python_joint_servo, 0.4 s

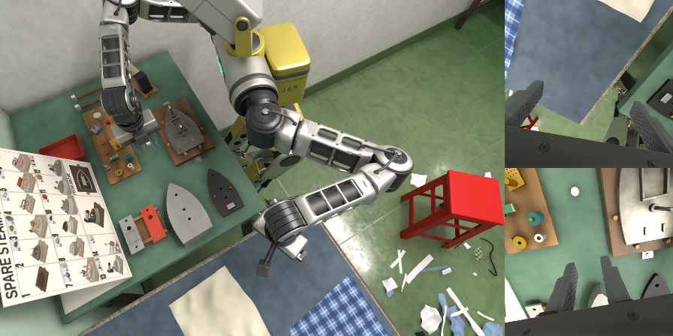R joints 111 -4 -103 85 -67 78 157, 375 98 122, 0 0 -100, -96 -29 0, 30. L joints 90 144 -72 133 -77 104 -155, 89 480 147, 0 0 -100, 57 -82 0, 110. Torso joints 374. Base. Camera 174 597 863, -10 -42 -90, -96 26 -1
right.servo_j([1.945, -0.069, -1.799, 1.485, -1.172, 1.368, 2.746])
right.gripper.move(0.030)
left.servo_j([1.578, 2.519, -1.249, 2.315, -1.348, 1.815, -2.709])
left.gripper.move(0.110)
torso.move(0.374)
base.move(0.000, 0.000, 0.000)

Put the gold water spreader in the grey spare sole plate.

right.servo_j([1.865, 0.049, -1.841, 1.381, -1.232, 1.387, 2.383])
right.gripper.move(0.023)
